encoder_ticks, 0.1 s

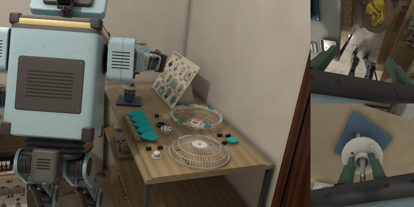R joints 98 28 -77 64 76 -89 -101, 623 -230 121, 1 1 -100, 70 71 1, 33. L joints 91 43 -55 112 82 -114 78, 460 221 243, 0 0 -100, 26 -97 0, 110. Torso joints 438. Base. Camera -1245 -388 754, 93 0 -37, 2 -100 7
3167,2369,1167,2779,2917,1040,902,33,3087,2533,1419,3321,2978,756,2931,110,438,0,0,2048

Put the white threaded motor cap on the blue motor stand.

3162,2368,1166,2776,2915,1045,901,1,3087,2533,1419,3321,2978,756,2931,110,438,0,0,2048
